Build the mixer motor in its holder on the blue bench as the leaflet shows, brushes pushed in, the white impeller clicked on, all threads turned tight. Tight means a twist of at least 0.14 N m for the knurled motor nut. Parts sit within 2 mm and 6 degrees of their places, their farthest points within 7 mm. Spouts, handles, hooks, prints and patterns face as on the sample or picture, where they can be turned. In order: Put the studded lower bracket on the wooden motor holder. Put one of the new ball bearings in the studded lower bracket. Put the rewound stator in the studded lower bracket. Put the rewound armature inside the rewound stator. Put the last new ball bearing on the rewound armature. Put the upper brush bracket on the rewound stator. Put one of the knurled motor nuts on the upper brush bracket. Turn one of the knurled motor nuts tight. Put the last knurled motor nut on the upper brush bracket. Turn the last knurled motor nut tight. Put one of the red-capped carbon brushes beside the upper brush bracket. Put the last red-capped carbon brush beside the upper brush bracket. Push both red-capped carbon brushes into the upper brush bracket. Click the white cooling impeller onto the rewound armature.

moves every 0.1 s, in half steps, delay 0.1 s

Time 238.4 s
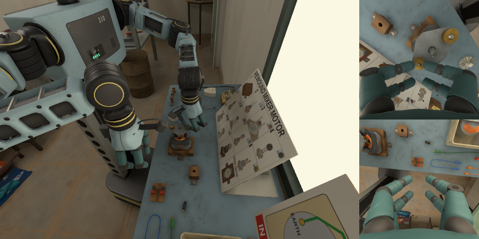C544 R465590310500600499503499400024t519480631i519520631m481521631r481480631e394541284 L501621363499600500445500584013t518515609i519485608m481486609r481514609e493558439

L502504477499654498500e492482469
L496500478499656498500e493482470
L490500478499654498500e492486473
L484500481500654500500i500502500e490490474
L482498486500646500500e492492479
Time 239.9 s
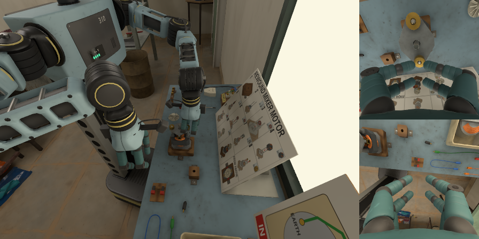C544 R466590309500600499503499400024t519480631i519520631m481521631r481480631e394541284 L502619360500600500505500600013t519514609i519486609m481486609r481514609e493555436

L491500527500346500500e506514522
L486502522500354500500
L488510517500392500500
L494518510500446500500
L503516501500520500500
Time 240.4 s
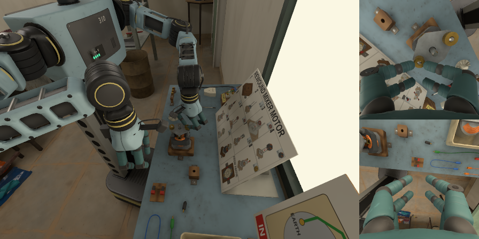C544 R466590310500600499503499400024t519480631i519520631m481521631r481480631e394541284 L501619364500600500426500567013t518514609i519485609m481486609r481514609e494557440

L507512492500582500500
L511510486500624500500t500501501
L511506481500644500500
L508504479499652498500t500500502i500501501e494482468
L502502477499654498500
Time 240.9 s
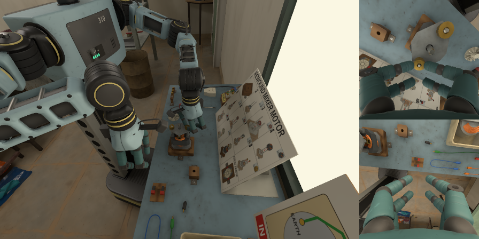C544 R465590310500600499503499400024t519480631i519520631m481521631r481480631e394541284 L502621362499600500463500593015t518515609i519484609m481486609r481514609e493557438

L495500476499656498500
L490500478499654498500i500502500
L484500481499654498500t500498499
L482498486499646498500e495488480
L485490492500606500500t501498498i500502499
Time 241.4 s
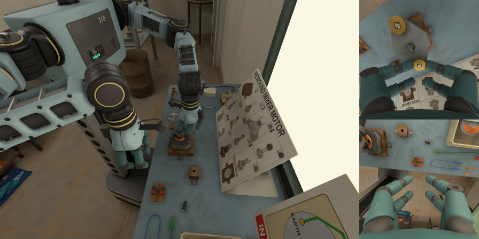C544 R465590310500600499503499400024t519480631i519520631m481521631r481480631e394541284 L501622357500600500562500578015t518516611i519485610m481486609r481514609e491555433

L492482497500554500500t501497498
L502482504500480500500i500503499
L510486511500418500500i500503498
L513492518500376500500i500502499
L513496523500356500500t500501500i500499500e506508517
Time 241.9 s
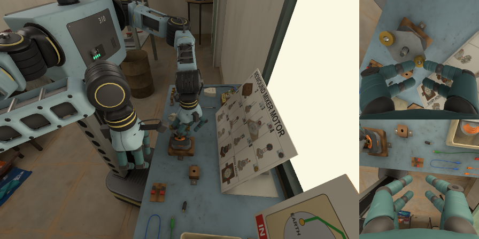C544 R466590309500600499503499400024t519480631i519520631m481521631r481480631e394541284 L500619356500600500581500558011t519513609i519486609m481486609r481514609e492553432

L509500524500350500500e507506519
L506500526500348500500
L499500527500348500500
L495498527500346500500
L490498525500346500500
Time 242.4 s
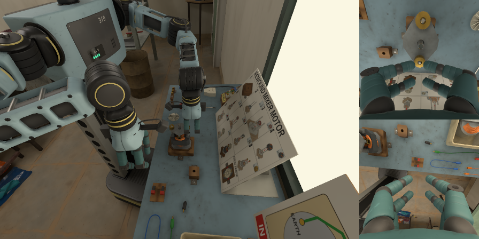C544 R466590309500600499503499400024t519480631i519520631m481521631r481480631e394541284 L502619360500600500495500600013t519514609i519486609m481486609r481514609e493555436

L486500522500354500500e503514521
L488510517500394500500
L492518511500446500500
L501518502500520500500
L508512494500582500500
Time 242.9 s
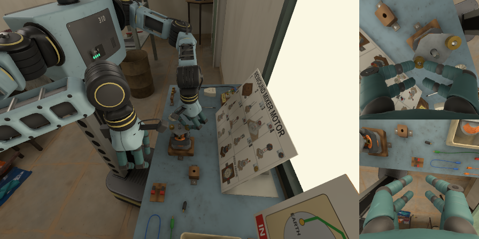C544 R465590310500600499503499400024t519480631i519520631m481521631r481480631e394541284 L500620364500600500422500562013t519514608i519486609m481486609r481514609e494558440

L511510486500624500500t499501502
L511506481500644500500
L508504479500652500500e492484469
L502502477499654498500e492482469
L496500478499654498500i500502500e492482469
